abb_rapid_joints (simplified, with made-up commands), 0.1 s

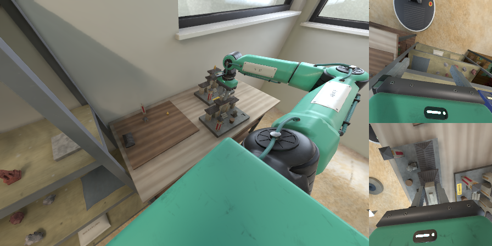R joints 63 96 -67 100 -88 85 -77, 427 -638 1025, 0 0 -100, 99 -14 0, 32. L joints 128 70 -91 139 125 -102 73, 316 278 1222, 0 0 -100, 0 100 0, 110. Torso joints 688. Base. Head -41 48. Camera 112 -53 1477, 50 -44 -75, -66 -75 0
T_ROB_R: MoveAbsJ [62.5,95.5,-67.0,100.2,-88.3,85.3,-76.9], v10, fine, tool0;
T_ROB_R: g_MoveTo 32.4;
T_ROB_L: MoveAbsJ [128.1,69.9,-91.4,139.4,125.3,-101.8,73.2], v10, fine, tool0;
T_ROB_L: g_MoveTo 110.0;
Set_torso [688.2];
Set_base [0.0,0.0,0.0];
Set_head [-41.2,48.1];

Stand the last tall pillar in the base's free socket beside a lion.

T_ROB_R: MoveAbsJ [63.8,95.2,-64.4,100.3,-87.9,89.1,-76.7], v150, fine, tool0;
